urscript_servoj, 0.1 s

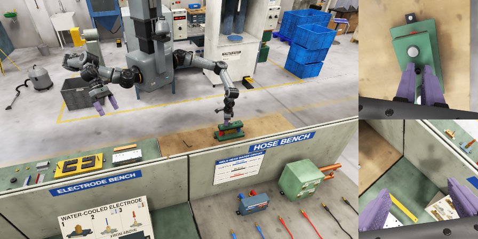R joints 60 135 -30 127 -64 32 -92, 301 -521 1444, 59 -1 -81, 34 -90 26, 94. L joints 72 43 -90 82 -76 -11 165, 515 294 989, 0 0 -100, -61 79 1, 15. Torso joints 588. Base. Camera 1206 -856 2072, -58 53 -62, 69 72 -3
servoj([1.0427, 2.3624, -0.5275, 2.2198, -1.1129, 0.5528, -1.6103]) # right
rq_move(0) # right
servoj([1.2569, 0.7554, -1.5657, 1.4244, -1.3321, -0.1943, 2.8734]) # left
rq_move(215) # left
set_torso([0.588])
set_base([0.000, 0.000, 0.0000])

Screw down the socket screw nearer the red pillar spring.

servoj([1.2544, 0.7540, -1.5645, 1.4219, -1.3306, -0.1958, 2.8821]) # left
rq_move(255) # left
set_base([0.000, 0.000, -0.0001])
